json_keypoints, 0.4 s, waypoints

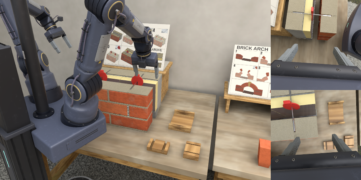R 400 -233 339, 32 13 -94, 37 -93 0, 90. L 302 313 393, 19 -48 -86, -93 -37 0, 101. Base. Camera -399 -891 766, 66 61 -44, 67 -74 -2
{"right": {"points": [361.5, -248.1, 452.1, 379.4, -181.3, 339.6, 420.1, -283.9, 339.3]}, "left": {"points": [278.7, 370.6, 496.2, 246.2, 290.9, 393.2, 358.0, 335.8, 393.6]}, "base": [0.0, 0.0, 0.000]}

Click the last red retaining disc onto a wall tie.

{"right": {"points": [354.0, -264.2, 456.8, 369.6, -198.1, 343.5, 411.2, -300.2, 343.3]}, "left": {"points": [279.0, 370.4, 497.0, 246.2, 291.2, 393.7, 358.0, 336.2, 394.0]}, "base": [0.2, 0.1, 0.000]}
